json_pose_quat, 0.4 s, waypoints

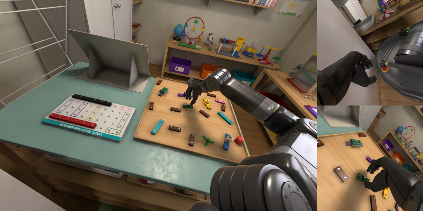R 381 -615 816, 0 0 -100, 83 -56 0, 30, tips 14 24 125, 23 69 125, 6 70 126, -10 41 66, -22 39 60. L 23 255 439, 5 -17 -99, -84 53 -13, 31, tips 15 -23 124, 21 -70 126, 4 -70 125, -12 -71 122, -28 -73 109. Base. Head -45 34. Camera 150 -64 1246, 47 -59 -66, -69 -71 14
{"right": {"position": [0.381, -0.615, 0.816], "rotation": [0.002, 0.884, 0.467, 0.002], "gripper": 0.030, "thumb": [0.014, 0.024, 0.125], "index": [0.023, 0.069, 0.125], "middle": [0.006, 0.070, 0.126], "ring": [-0.010, 0.041, 0.066], "little": [-0.022, 0.039, 0.060]}, "left": {"position": [0.023, 0.255, 0.439], "rotation": [0.019, 0.478, -0.874, 0.084], "gripper": 0.031, "thumb": [0.015, -0.023, 0.124], "index": [0.021, -0.070, 0.126], "middle": [0.004, -0.070, 0.125], "ring": [-0.012, -0.071, 0.122], "little": [-0.028, -0.073, 0.109]}, "base": [0.000, 0.000, 0.000], "head": [-0.785, 0.594]}

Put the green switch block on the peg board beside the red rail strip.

{"right": {"position": [0.381, -0.615, 0.784], "rotation": [0.002, 0.884, 0.468, 0.002], "gripper": 0.027, "thumb": [0.015, 0.027, 0.125], "index": [0.023, 0.066, 0.125], "middle": [0.006, 0.067, 0.125], "little": [-0.021, 0.039, 0.059]}, "left": {"ring": [-0.012, -0.070, 0.122]}}
